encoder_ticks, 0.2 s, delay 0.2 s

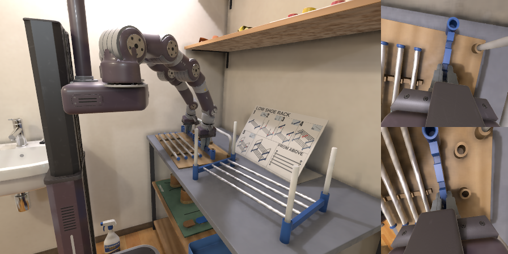R joints -31 87 15 40 18 33 -72, 498 112 44, 1 20 -98, 100 -4 0, 13. L joints 19 83 30 29 -38 36 99, 532 434 46, 2 39 -92, 100 -5 0, 13. Torso joints 890. Base. Camera -12 -841 446, 39 88 -26, 92 -40 2
1701,3039,2214,2502,2251,2425,1233,13,2260,2987,2385,2374,1619,2460,3172,13,890,0,0,2048

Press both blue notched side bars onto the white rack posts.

1745,2779,2342,2714,2298,2346,1192,0,2221,2754,2543,2500,1564,2419,3223,0,890,0,0,2048
